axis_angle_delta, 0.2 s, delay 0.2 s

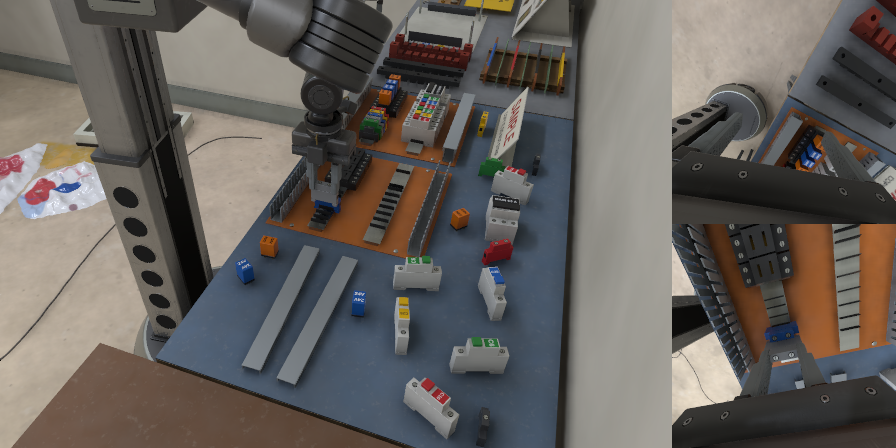R 357 -125 80, 0 0 -100, 99 -13 0, 35. L 300 460 172, 0 0 -100, 99 14 0, 110. Base. Camera 558 -937 712, -16 73 -66, 98 22 1

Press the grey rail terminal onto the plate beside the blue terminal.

right position: 0.0 0.0 -2.2; rotation: 0.57 -0.74 -0.36 0.2; gripper: 2.3
left position: 0.0 0.0 0.0
